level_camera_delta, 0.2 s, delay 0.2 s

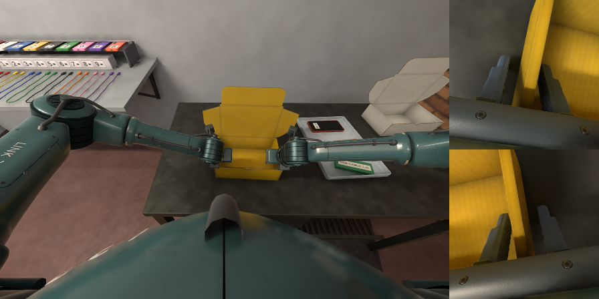R 198 518 393, 3 84 54, 100 -1 -4, 33. L -27 520 402, 3 84 54, 100 -1 -5, 35. Base. Head 0 50. Camera 543, 0 76 65, 100 0 0

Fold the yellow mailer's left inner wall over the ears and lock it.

R496451482499503500513 L501436476496502502511 B500500500
